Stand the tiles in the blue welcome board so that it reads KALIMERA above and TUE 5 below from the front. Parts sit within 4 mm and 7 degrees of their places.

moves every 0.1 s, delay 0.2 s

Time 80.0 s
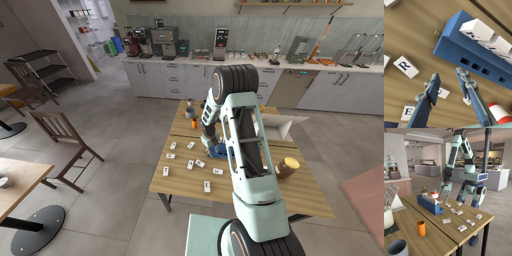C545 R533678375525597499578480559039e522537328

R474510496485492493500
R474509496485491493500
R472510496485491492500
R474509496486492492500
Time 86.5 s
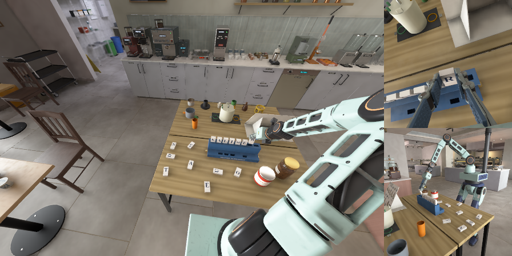C545 R602659389503582557598509483031e593533294

R499501500500500500500
hold
R500500499
R500502499
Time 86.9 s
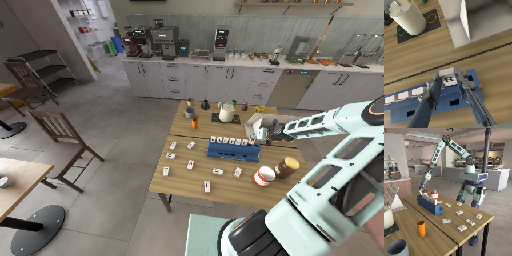C545 R603660389502581558598510483031e594534294

R500507498
R499511498501500500500
R499508499
R500504500
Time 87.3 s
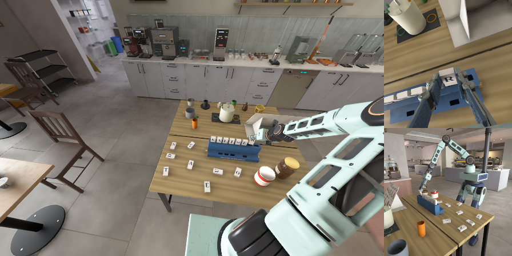C545 R603661389502581558598510483031e595535294

R501502501501500499500
R501503500503500498500
R499503497507500497500
R498504494510500496500
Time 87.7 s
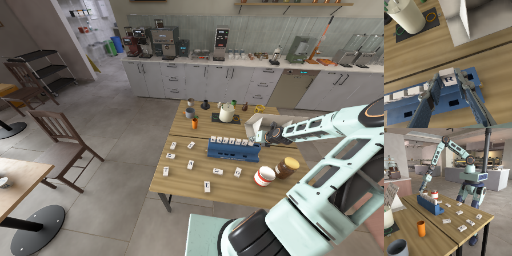C545 R603664389503580559598510483031e596537295

R497506493511499496500
R497508493511499495500
R498509494510500496500
R498508496507500498500
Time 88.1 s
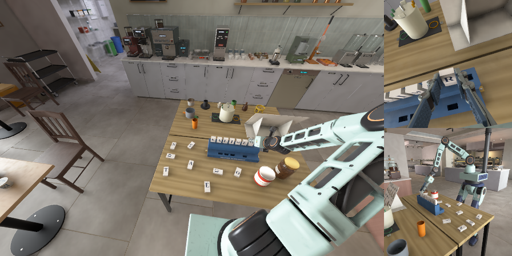C545 R602666387507572570599506485031e599540293

R499504498
hold
hold
R500500499500500500510
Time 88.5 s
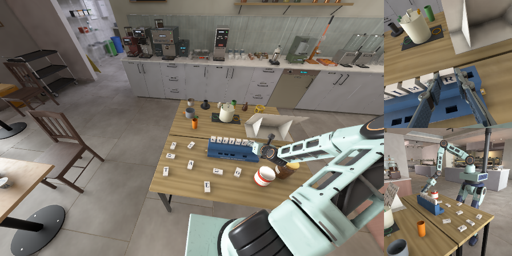C545 R601669385509563577599503485031e604546293

R500500499500500500506
hold
hold
R500498500
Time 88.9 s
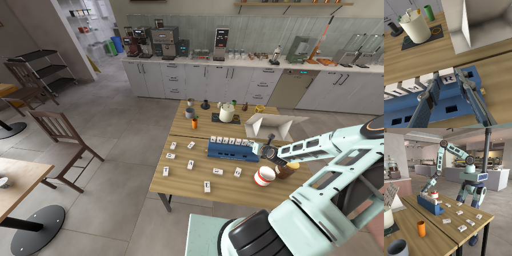C545 R601669385509563577599503485037e604546293

R500494497
R500485494
R499474491
R491475492498500502510
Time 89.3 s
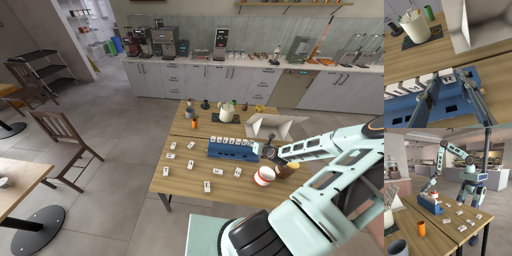C545 R601668384509563577599503485037e603545292

R472495496492500507500
R456514501488500511500
R449520503487499512500
R449519502487499511500
